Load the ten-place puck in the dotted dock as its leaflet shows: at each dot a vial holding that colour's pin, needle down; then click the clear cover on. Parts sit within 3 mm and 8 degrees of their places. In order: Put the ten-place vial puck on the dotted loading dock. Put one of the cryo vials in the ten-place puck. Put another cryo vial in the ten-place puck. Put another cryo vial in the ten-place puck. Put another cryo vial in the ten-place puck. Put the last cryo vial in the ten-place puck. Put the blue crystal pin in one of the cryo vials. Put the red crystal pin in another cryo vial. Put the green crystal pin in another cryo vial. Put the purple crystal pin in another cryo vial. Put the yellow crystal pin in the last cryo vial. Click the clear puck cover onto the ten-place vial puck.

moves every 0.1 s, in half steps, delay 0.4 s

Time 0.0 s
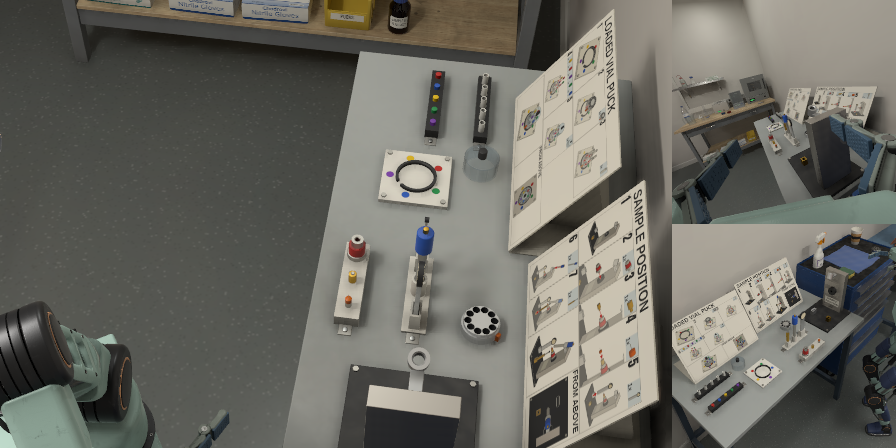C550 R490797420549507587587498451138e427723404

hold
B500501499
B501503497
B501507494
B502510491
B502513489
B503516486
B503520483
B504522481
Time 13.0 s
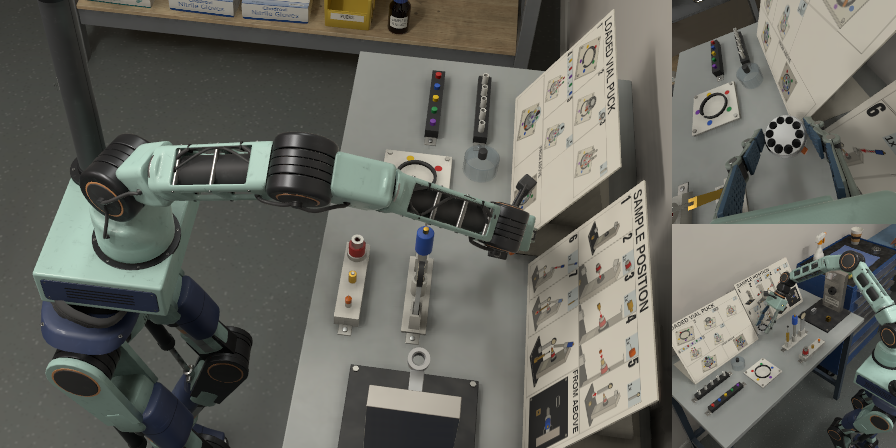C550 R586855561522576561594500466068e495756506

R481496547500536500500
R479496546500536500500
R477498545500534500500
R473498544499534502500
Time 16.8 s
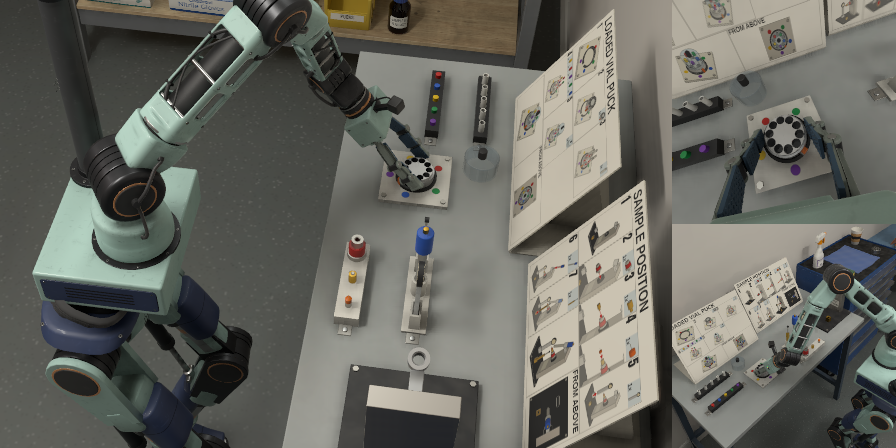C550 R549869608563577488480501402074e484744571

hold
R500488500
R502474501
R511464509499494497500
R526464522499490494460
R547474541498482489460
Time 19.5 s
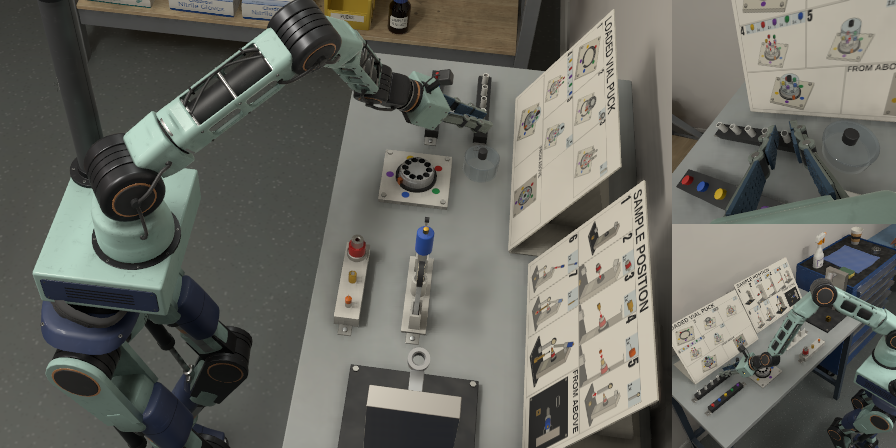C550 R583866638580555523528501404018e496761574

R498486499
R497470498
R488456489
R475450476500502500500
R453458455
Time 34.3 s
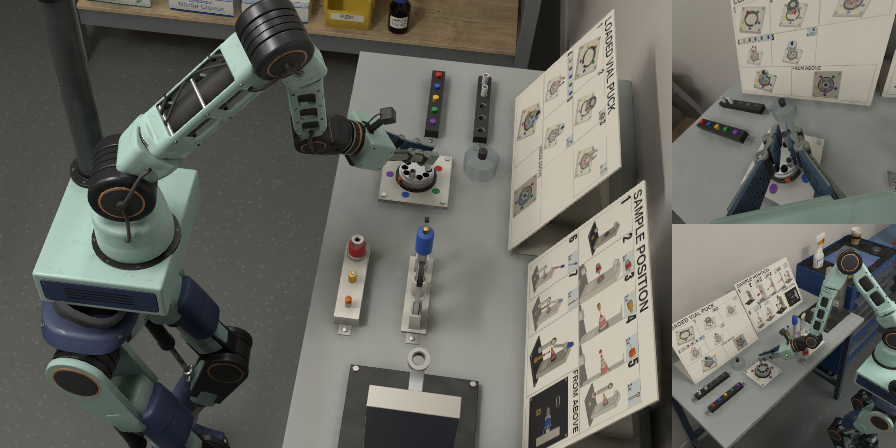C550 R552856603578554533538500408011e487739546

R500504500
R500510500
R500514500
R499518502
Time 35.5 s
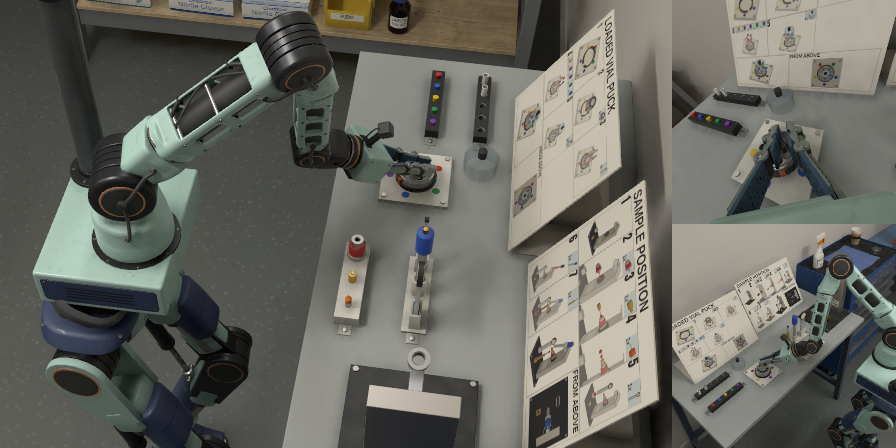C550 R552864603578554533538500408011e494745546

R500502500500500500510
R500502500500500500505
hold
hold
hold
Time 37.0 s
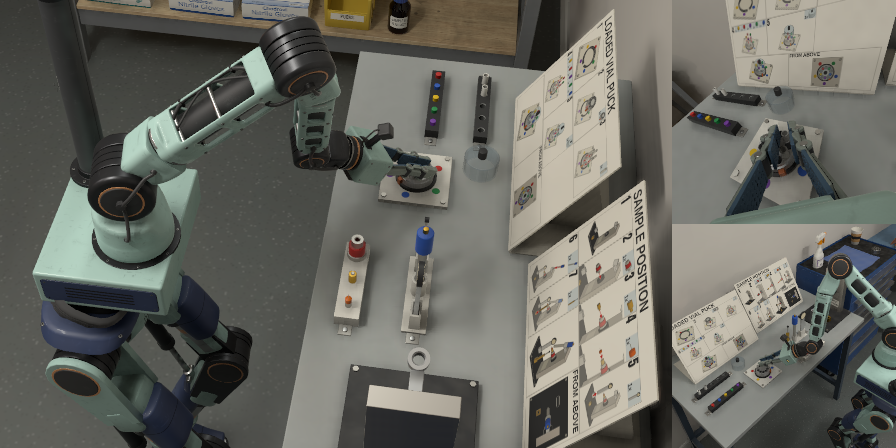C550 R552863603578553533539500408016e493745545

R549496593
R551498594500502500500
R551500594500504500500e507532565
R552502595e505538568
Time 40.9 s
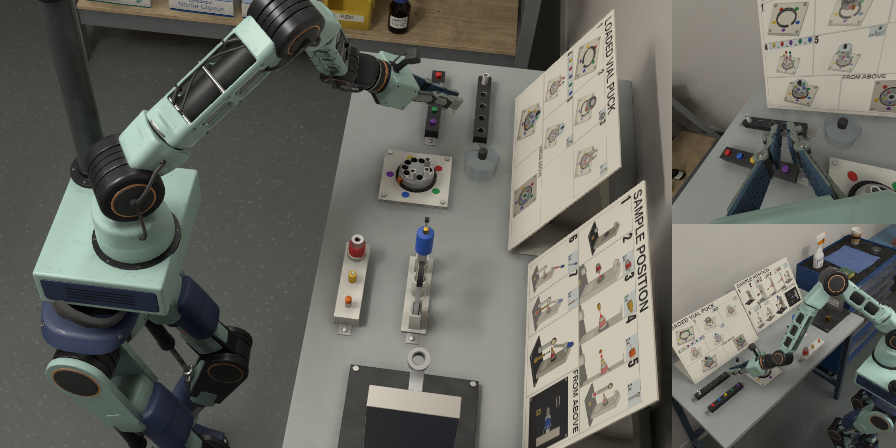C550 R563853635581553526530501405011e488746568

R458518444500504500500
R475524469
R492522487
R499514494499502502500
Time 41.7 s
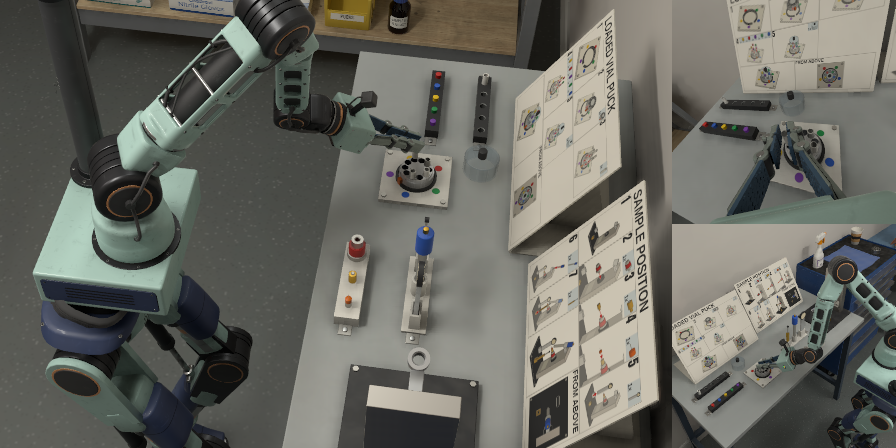C550 R547857613582553522526500403011e485740560

R497508501
R497512501
R500516500
R500522500
R500522500
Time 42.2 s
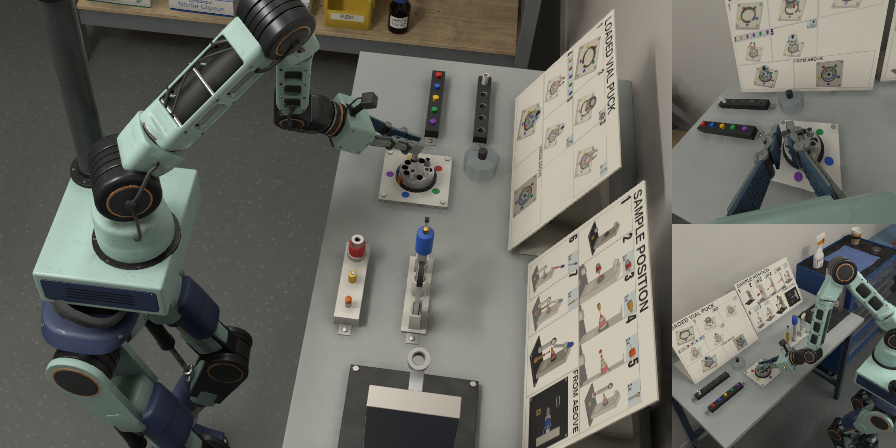C550 R546858613582554522525500403011e486741560

R500516500
R500512500
R500506500
hold
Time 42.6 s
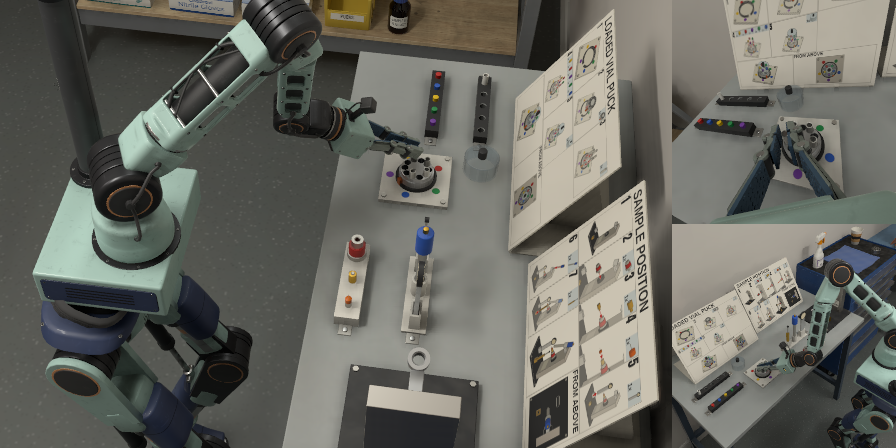C550 R546861613582554522525500403011e489744562

hold
hold
R500502500500500500510
R500502500500500500505
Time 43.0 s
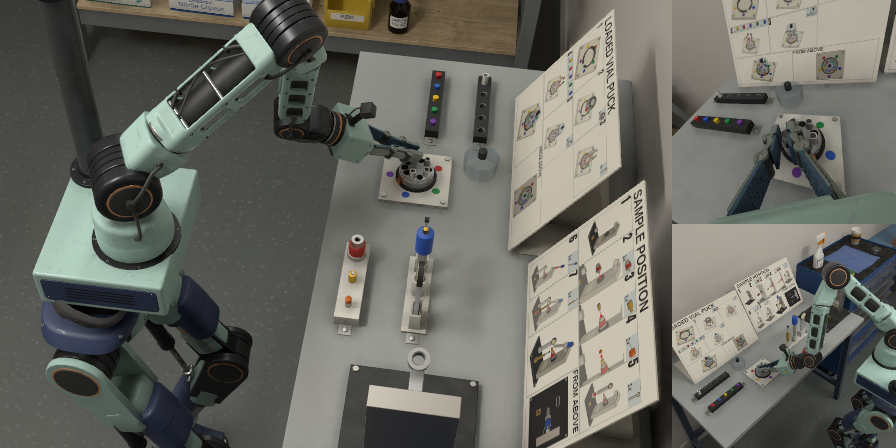C550 R546864613582553522525500403011e490746562

hold
hold
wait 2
R500488500
R502478504
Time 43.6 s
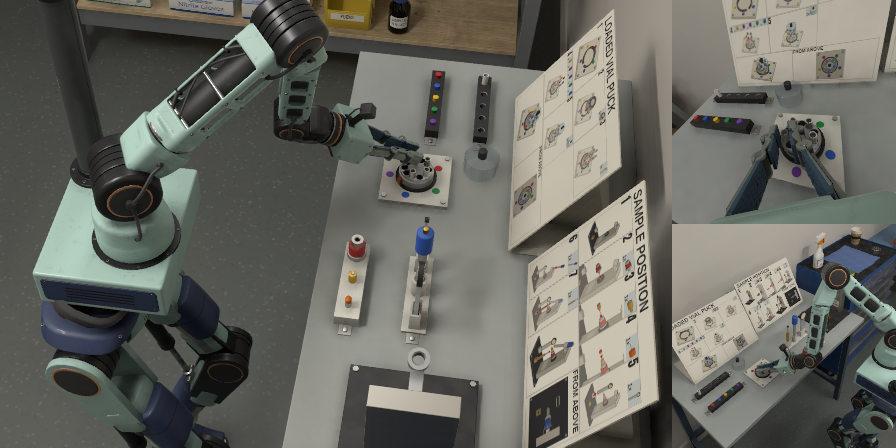C550 R546864613582553522525500403016e491747562

R515474524
R533476548500500500507e485492519
R544486568500502500500
R552492578
R554498581500502500500
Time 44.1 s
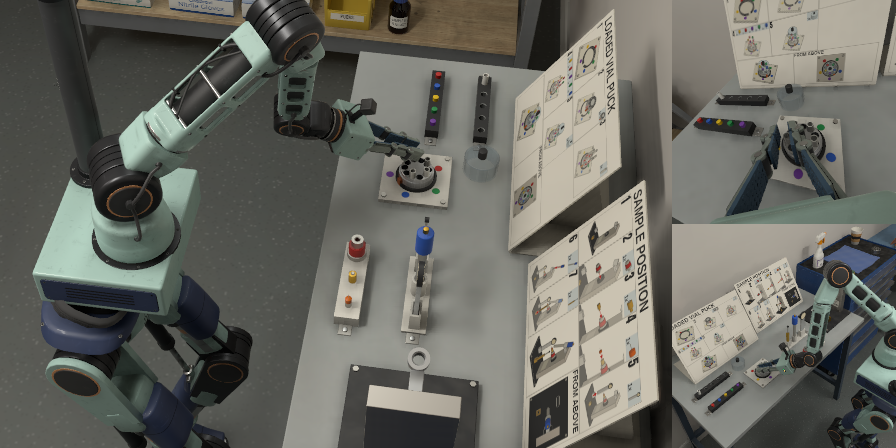C550 R547861614582553522525500403016e489745562

R556498583500502500500
R553500583501502498500
R555502584501502498500
R556504583
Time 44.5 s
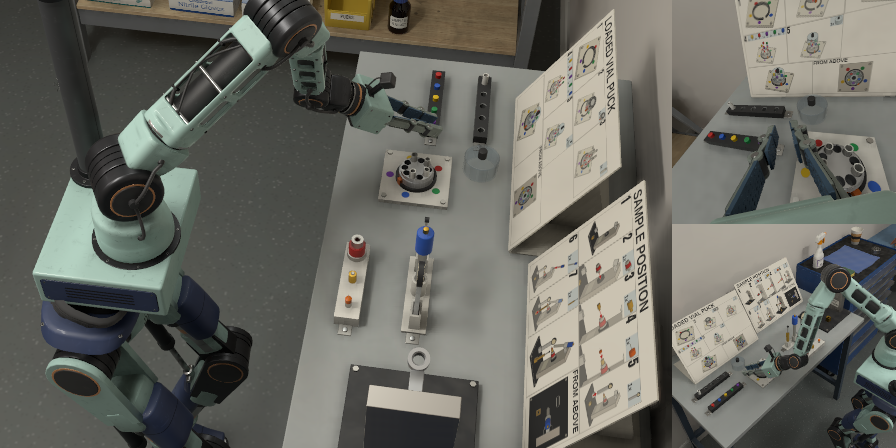C550 R557858629582553521524500403023e488746568

R556506583500502500500
R555506580501502498500
R554510581501502498500
R553512579
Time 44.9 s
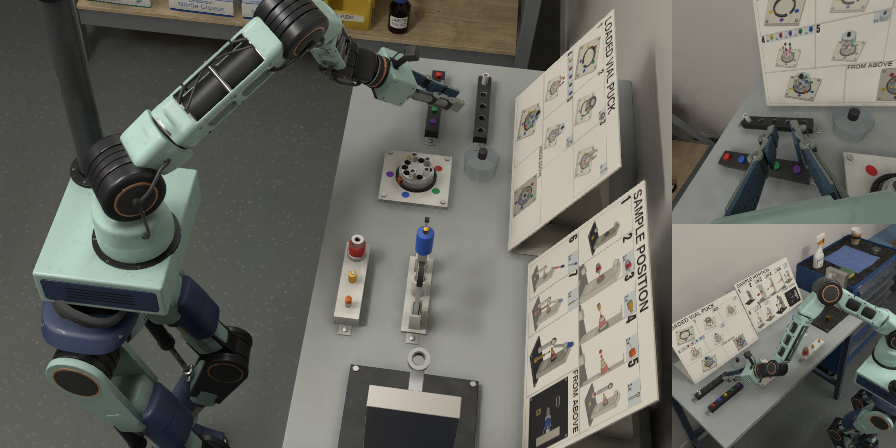C550 R571858650582553519522500402023e491758580

R546518571501500498500
R530524546
R513530520
R506522506
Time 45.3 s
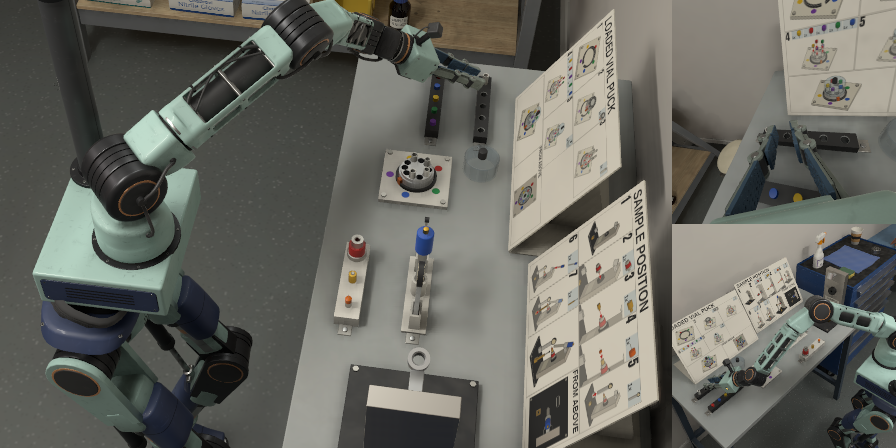C550 R582860666583553517520500402023e492770588

R503512502
hold
hold
R499500497
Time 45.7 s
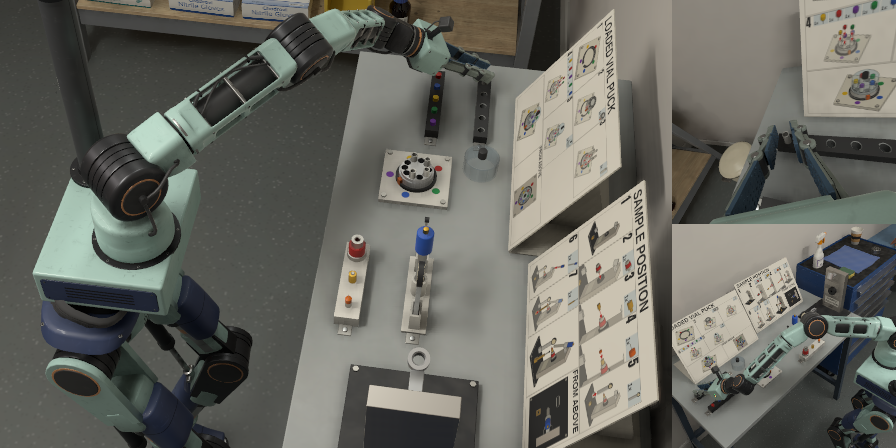C550 R587865674583553517519501402023e493784595

R502500497
R501500498500502500500
hold
hold
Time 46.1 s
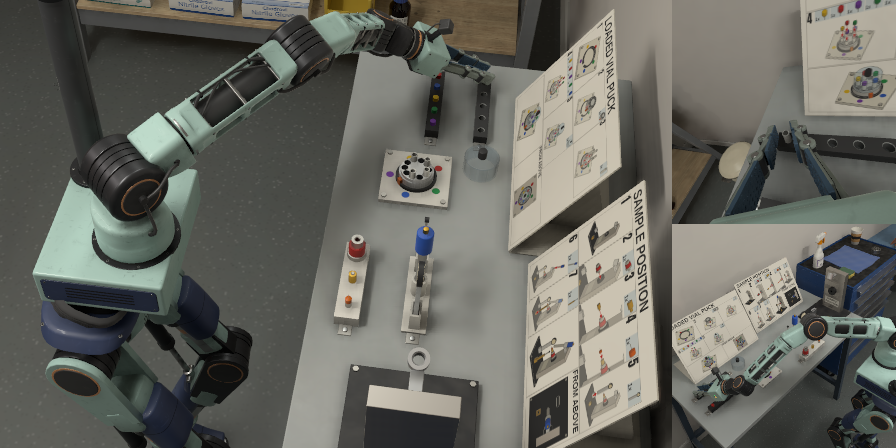C550 R587866674583553517520501402023e493786595

R501500498500500500477
hold
hold
hold
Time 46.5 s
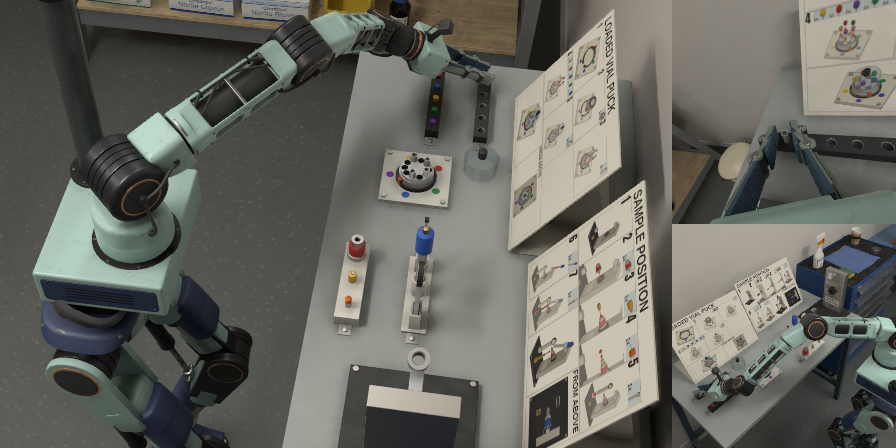C550 R587866674583553517519501402023e493786595

hold
hold
hold
hold
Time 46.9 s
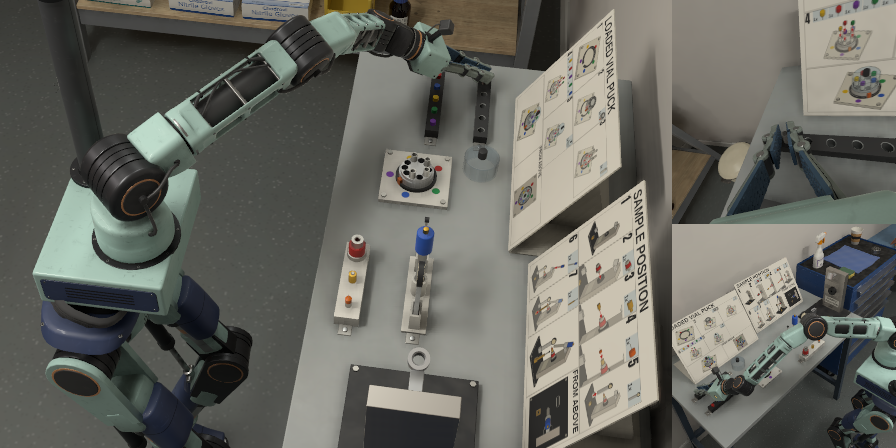C550 R587866674583553517519501402011e493786595

R499486502
R497472498
R485460483500502500500
R468458465500504500500
R449464442499508502500
R438476423499512502500
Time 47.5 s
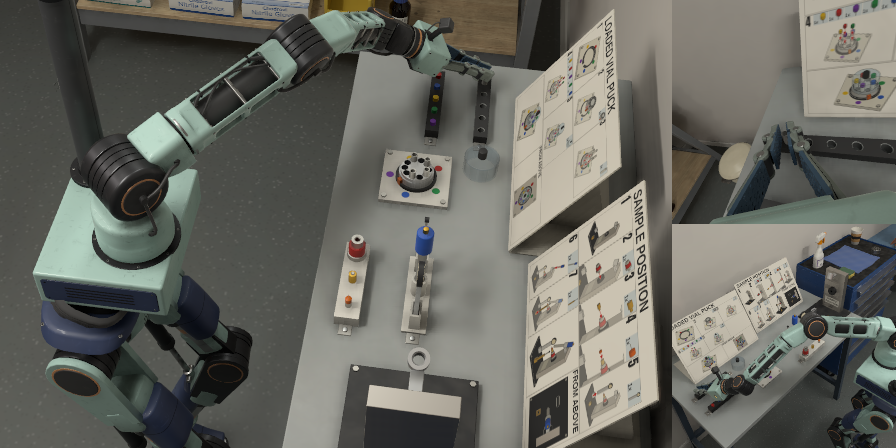C550 R587863674583553517519501402011e492784595

R433486417499514502500
R434490415499516502500
R434494415499516502500
R433494413499516502500
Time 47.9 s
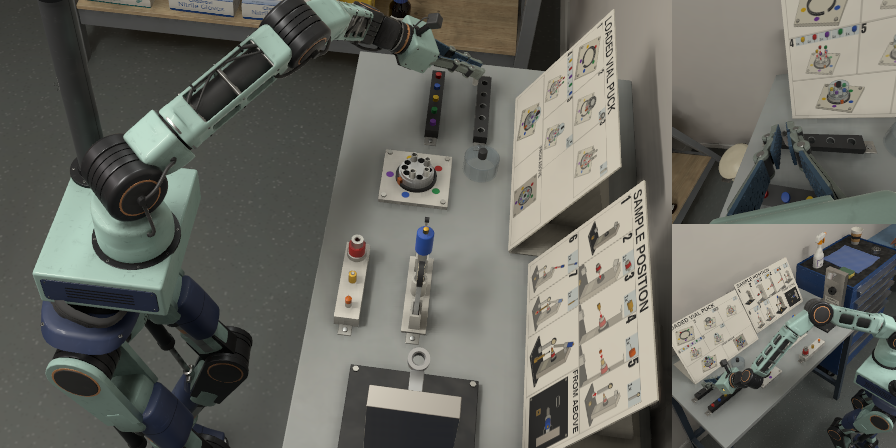C550 R577856662584553513515501401011e491767588

R436494412497516501500
R439496411497516501500
R440498410499516502500
R441500408499516502500
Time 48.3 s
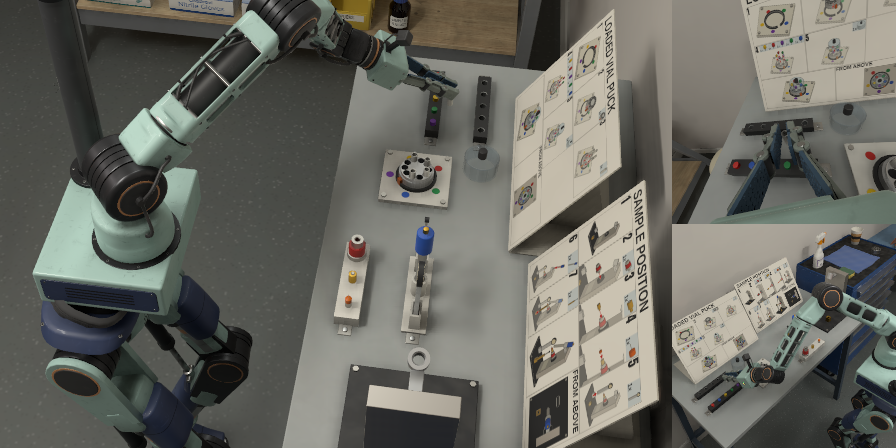C550 R562854643585553505504501400011e486754582

R445502406500514500500
R453506411500512500500
R469516434497510501500
R485526461
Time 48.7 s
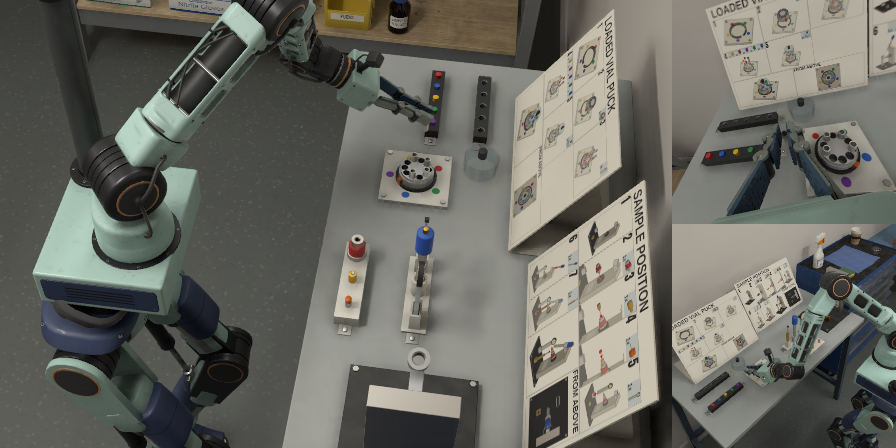C550 R549853624585553496494501400011e482745576

R496522485
R498514496
hold
hold
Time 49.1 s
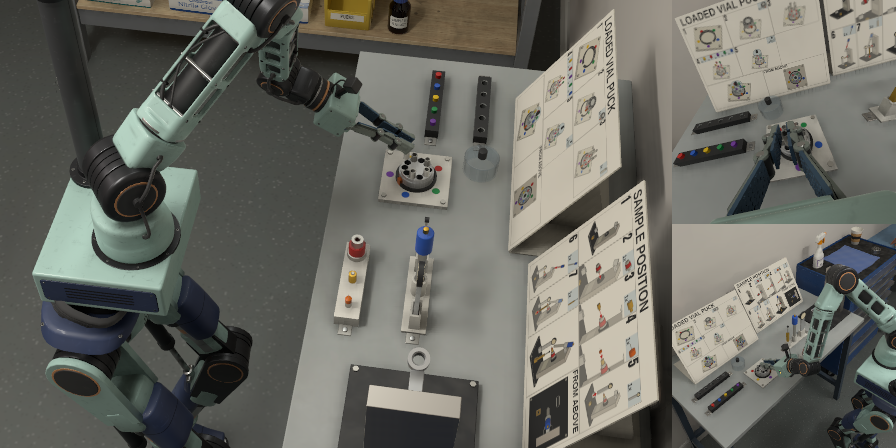C550 R542856609584553490488500401011e481742574

hold
R500504500
R501510498
R503514499
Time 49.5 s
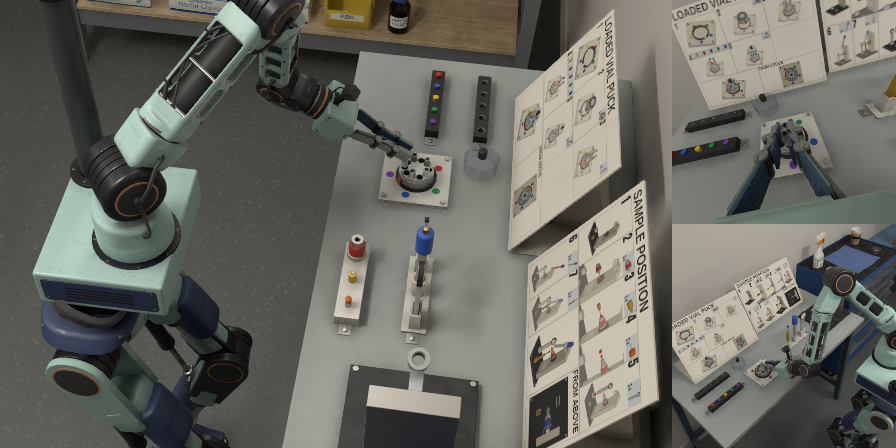C550 R541858609584553489488500401011e482743574

R502516501
R500520500
R500520500
R500518500
R500512500
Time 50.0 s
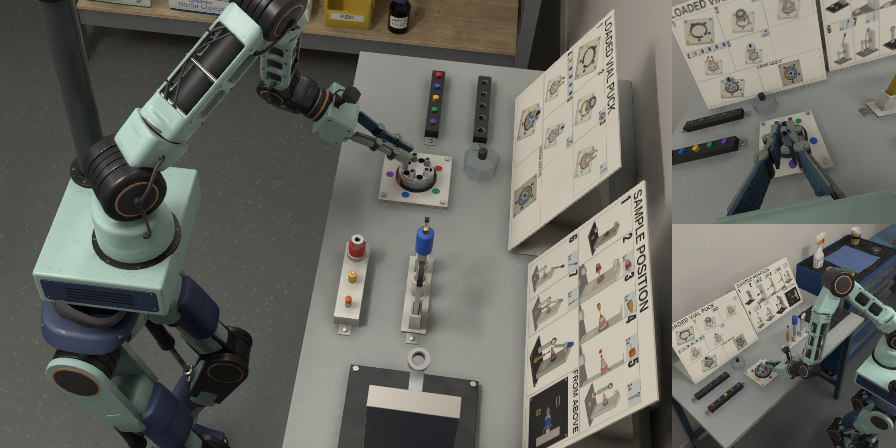C550 R542860609584553489487500401011e483746576

hold
hold
R500502500500500500510
R500502500500500500505
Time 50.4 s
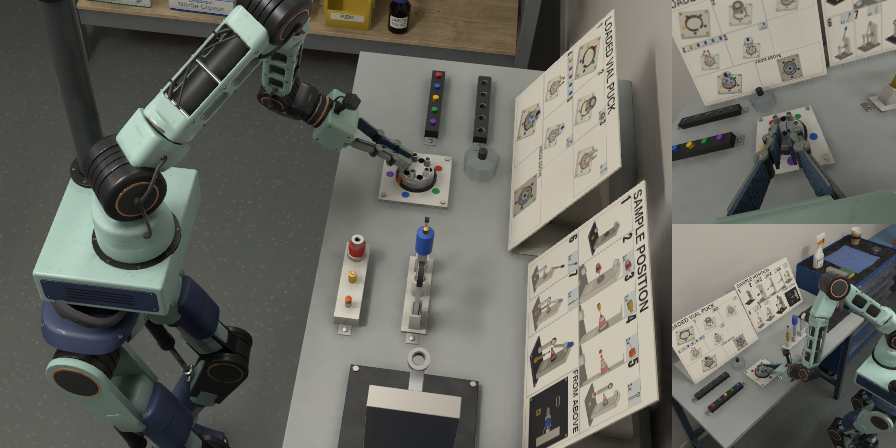C550 R542864609584553489487500401011e485748577

R500502500
hold
hold
hold
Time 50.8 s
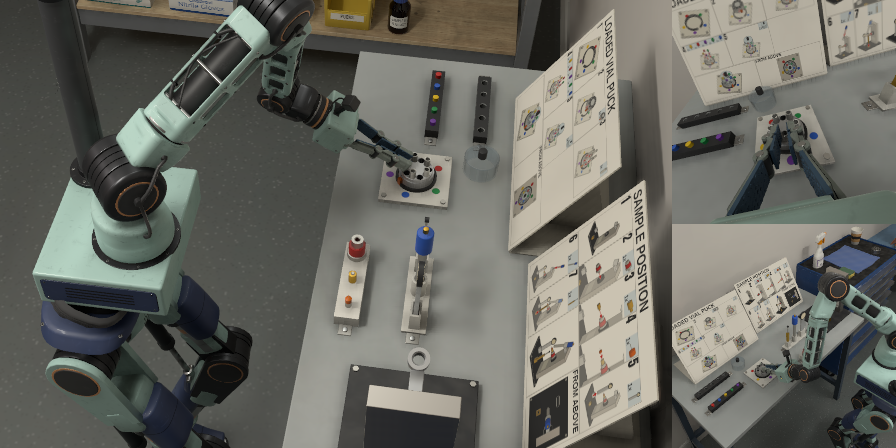C550 R542864609584553490488500401016e485749577

R500488500
R501476503500498500500
R509474525500492500500
R520476554500484500507
R527486578499476502500
R531496590501472503500
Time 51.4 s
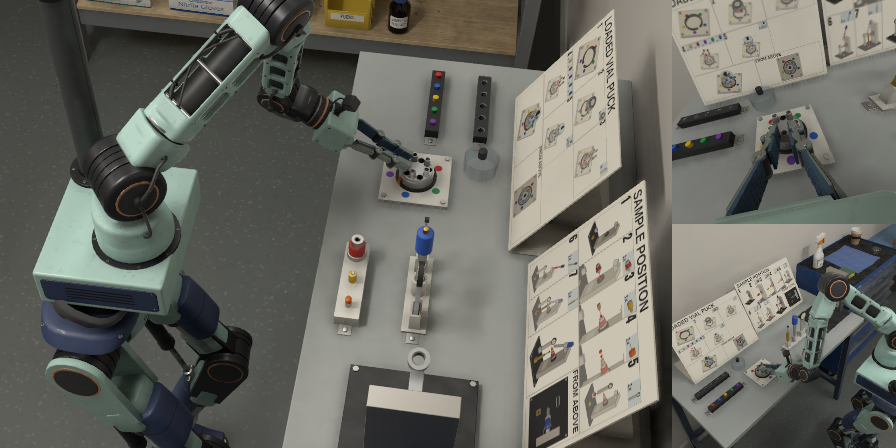C550 R542863609584553490488500401016e485748577

R532502596502468501500e506512509
R532504596502464501500
R531506595500464500500
R532508593502464501500
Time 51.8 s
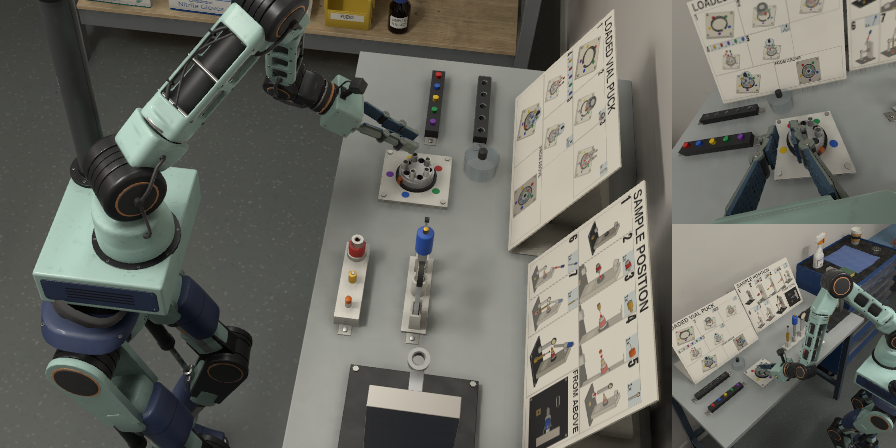C550 R545859619585553499499500400023e483746576

R531512595501464503500
R532512593501464503500
R530518589502468501500
R526524580500472500500
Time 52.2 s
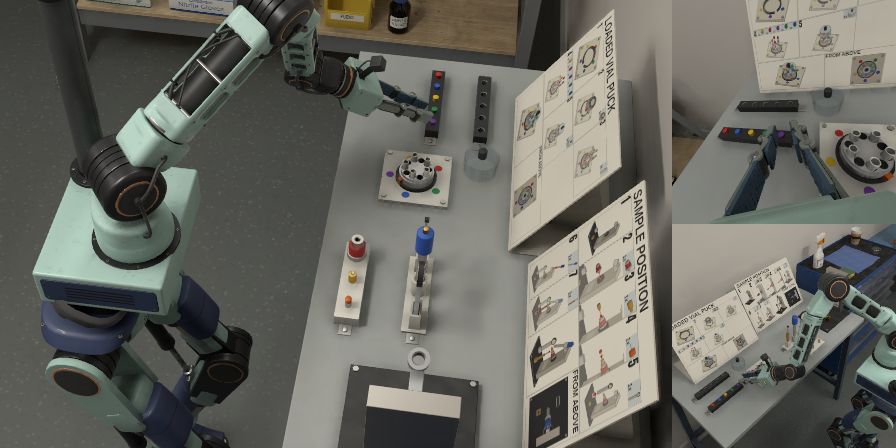C550 R553859640582554519523500403023e485749578

R516530552500480500500
R506530523502490501500
R503522507
R502512501
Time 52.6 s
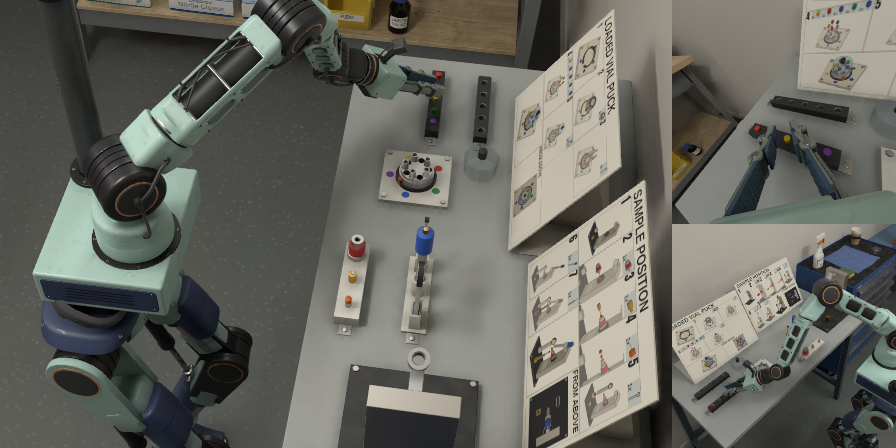C550 R560863663573555541549500413023e491759580

hold
hold
R500502500500500500477
hold
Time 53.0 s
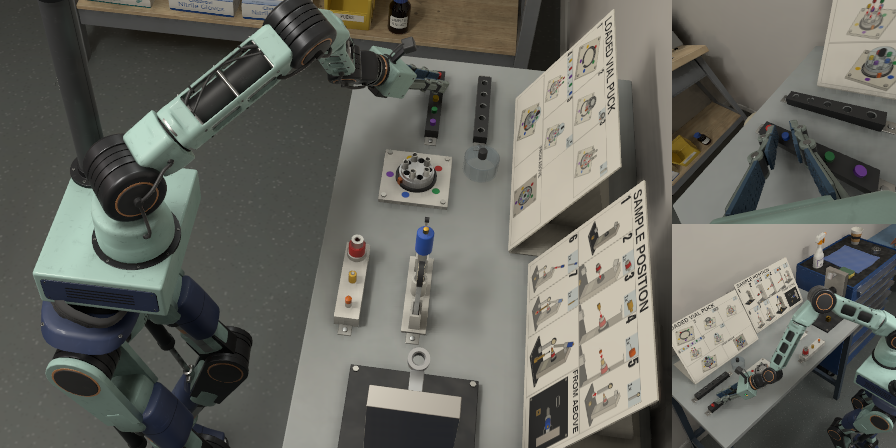C550 R562868668570555545554500416023e494764581

hold
hold
hold
R500500500
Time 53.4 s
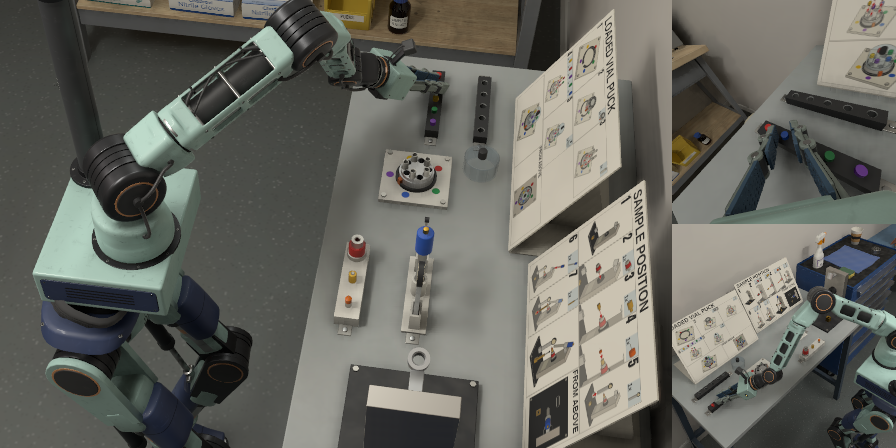C550 R562868668570555545554500416021e494764581

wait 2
R500486500
R498472496e488474497
R492456476500504500500e480456487
R488452453500508500500e479444474
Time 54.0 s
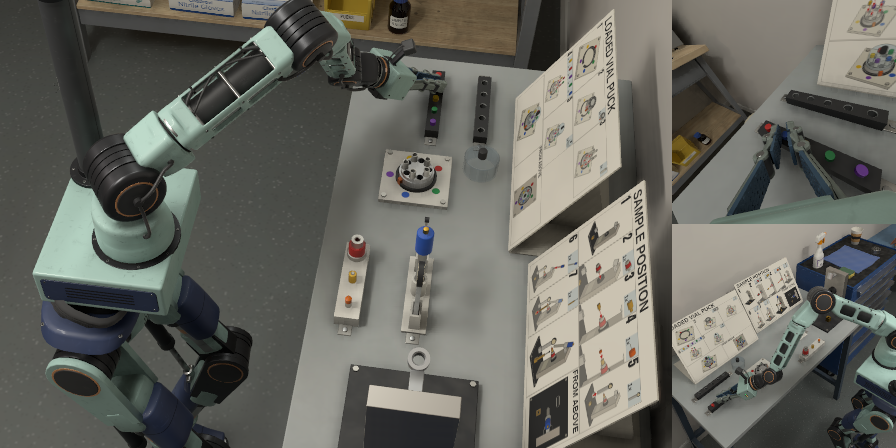C550 R562868668570555545554501416011e494764581

R484458427500512500500e478442464
R477470408500514500500e480446458
R476482398500516500500e482452459
R475486397499518502500
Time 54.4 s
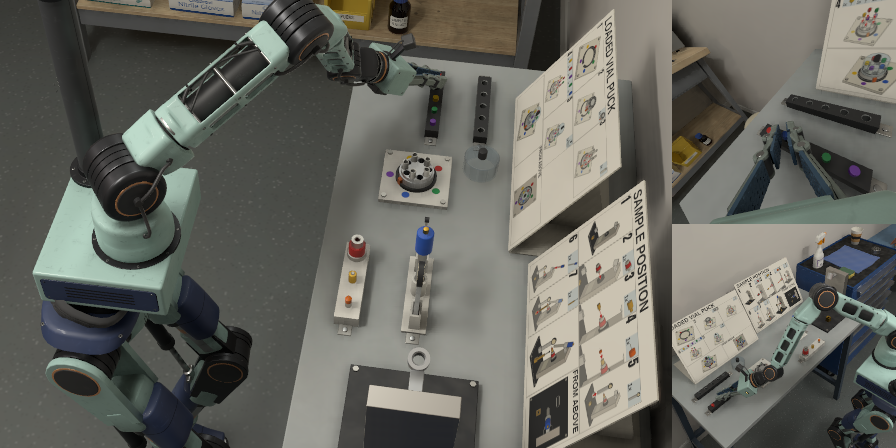C550 R561863666570555545553501415011e492759579

R475490397499518502500
R476494395498518499500
R476496395498518499500
R474498399500518500500
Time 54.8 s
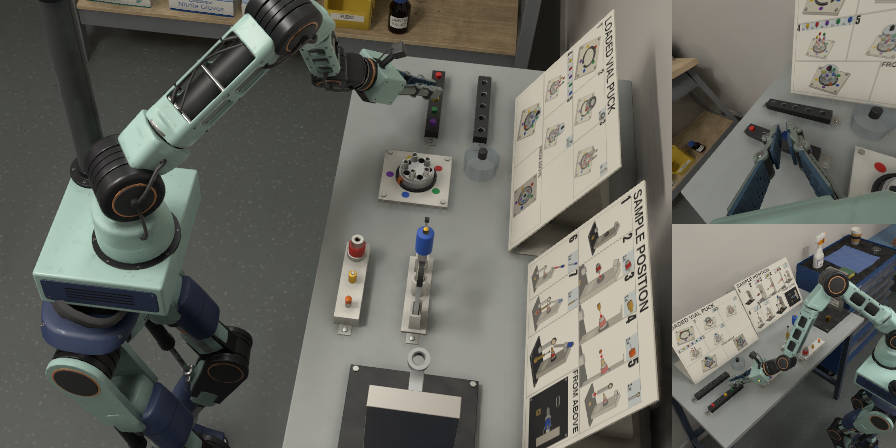C550 R556855644575555537544501410011e487745568

R474500399500516500500
R478504404500514500500
R484510427499512502500
R489516455
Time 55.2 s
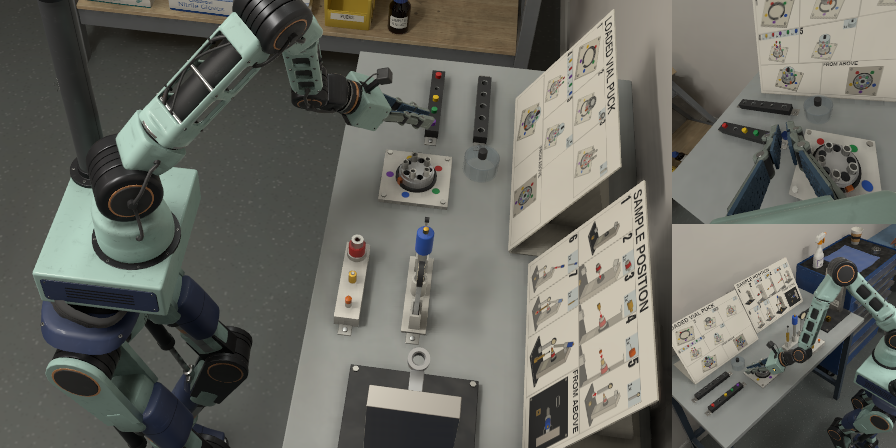C550 R551854624579555528533501406011e484740562

R494514479498504499500e506506506
R499510494
R500504500
hold
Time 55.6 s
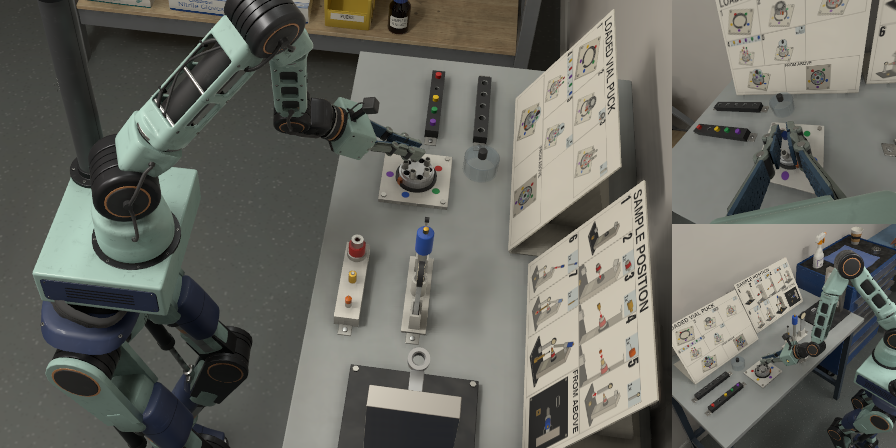C550 R546855603581555520523501403011e483736555

hold
hold
R502508501
R502516501
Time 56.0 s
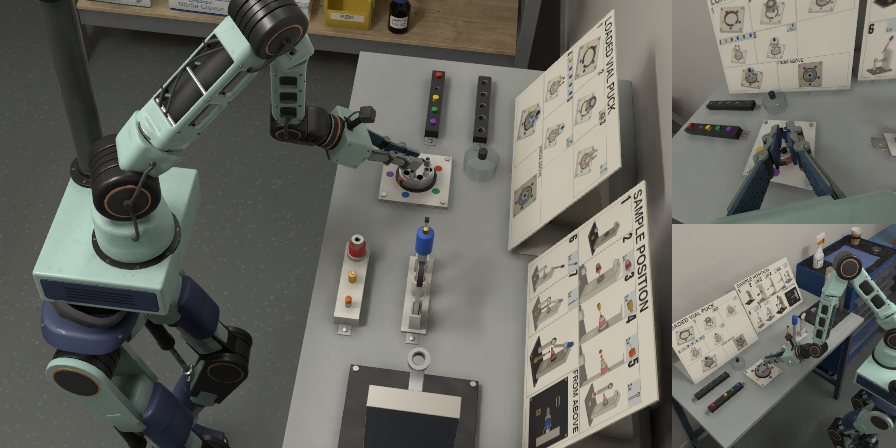C550 R545857602581555519522500402011e483737556

R500518500
R500514500
R500510500
R499510502
hold
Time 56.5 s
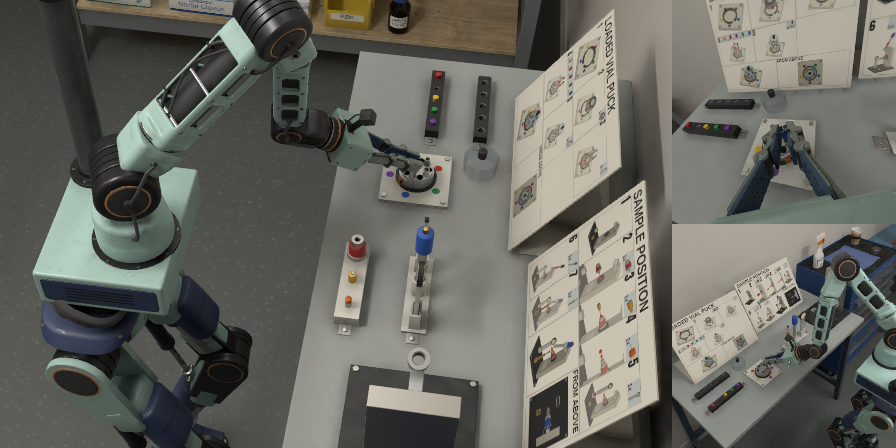C550 R546859602581555519522501402011e485739557

hold
hold
R500502500500500500510
R500502500500500500505
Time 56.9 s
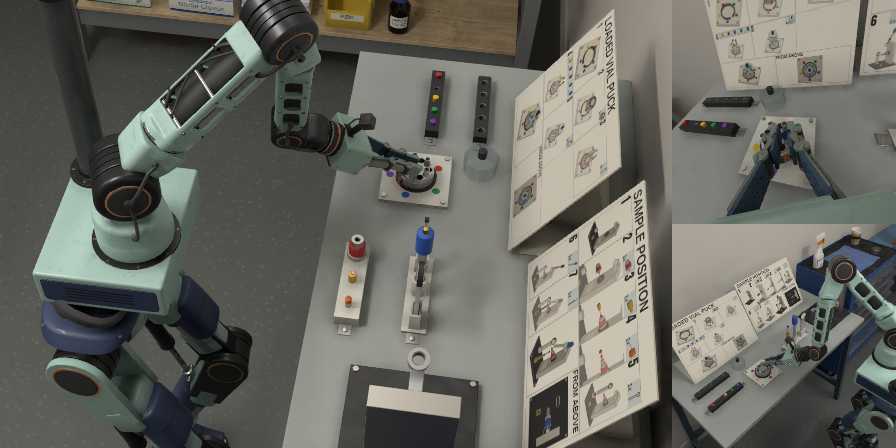C550 R546861602582555519522500402011e487741557

hold
hold
hold
hold
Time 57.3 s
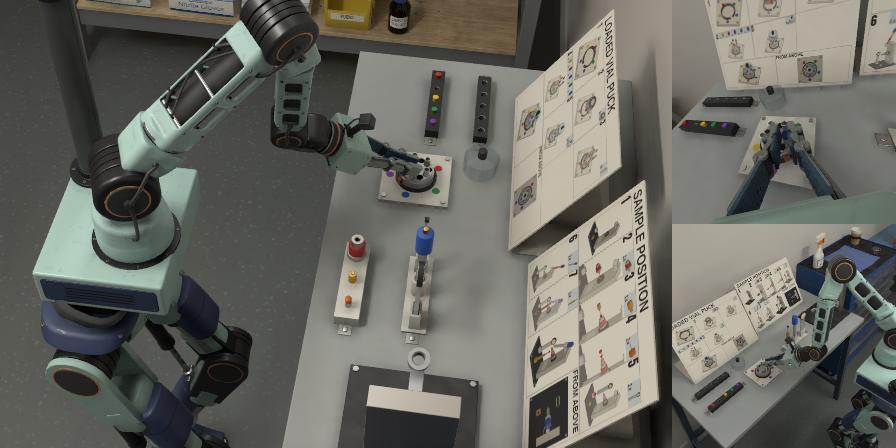C550 R545862602582555519522500402015e487741558

R500488500
R499476504
R505476532500498500500
R516482563500496500507
R524492588500494500500
